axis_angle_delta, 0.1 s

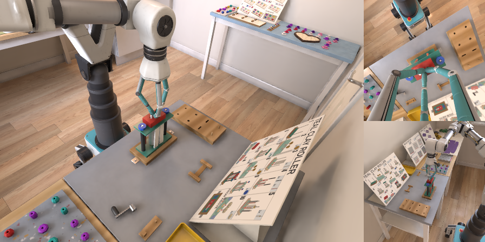R 471 -84 173, 0 0 -100, 86 51 0, 1, tips 0 -4 200, 7 4 200, -7 5 199. Base. Camera 835 -450 637, -41 60 -69, 76 64 10

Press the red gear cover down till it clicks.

position: -0.1 0.0 -1.0; gripper: 0.0; thumb: 0.0 0.1 0.0; index: -0.3 -0.3 0.0; middle: 0.3 -0.2 0.0
